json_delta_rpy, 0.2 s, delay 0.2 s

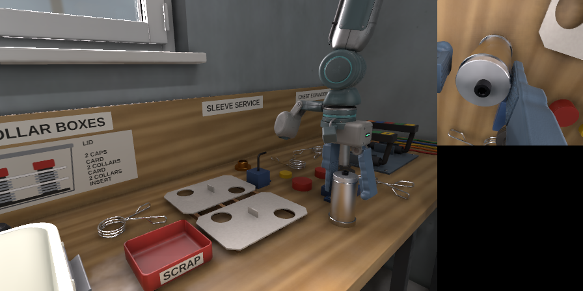R 451 -24 857, 0 1 -100, 94 -33 0, 64. Camera 360 553 1099, 55 -80 -25, -83 -56 -4

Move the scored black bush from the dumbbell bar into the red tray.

{}
